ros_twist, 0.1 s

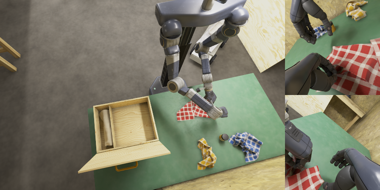R 530 76 943, -5 5 -100, -3 100 5, 53, tips 15 12 125, 21 81 125, 4 81 125, -13 81 122, -28 83 109. L 421 67 865, 8 -6 -99, -94 -34 -6, 0, tips 17 -45 121, 22 -58 125, 4 -60 125, -13 -54 122, -28 -56 109. Base. Camera 710 -538 2060, -38 9 -92, 24 97 0

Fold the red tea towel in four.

right_twist: {linear: {x: 0.000, y: 0.000, z: 0.000}, angular: {x: 0.00, y: 0.00, z: 0.00}}
right_gripper: {position: 0.053}
right_thumb: {thumb_x: 0.000, thumb_y: 0.000, thumb_z: 0.000}
right_index: {index_x: 0.000, index_y: 0.000, index_z: 0.000}
right_middle: {middle_x: 0.000, middle_y: 0.000, middle_z: 0.000}
right_ring: {ring_x: 0.000, ring_y: 0.000, ring_z: 0.000}
right_little: {little_x: 0.000, little_y: 0.000, little_z: 0.000}
left_twist: {linear: {x: -0.038, y: 0.017, z: 0.064}, angular: {x: 0.00, y: 0.00, z: 0.00}}
left_gripper: {position: 0.000}
left_thumb: {thumb_x: 0.000, thumb_y: 0.000, thumb_z: 0.000}
left_index: {index_x: 0.000, index_y: 0.000, index_z: 0.000}
left_middle: {middle_x: 0.000, middle_y: 0.000, middle_z: 0.000}
left_ring: {ring_x: 0.000, ring_y: 0.000, ring_z: 0.000}
left_little: {little_x: 0.000, little_y: 0.000, little_z: 0.000}
cmd_vel: {linear: {x: 0.000, y: 0.000}, angular: {z: 0.00}}
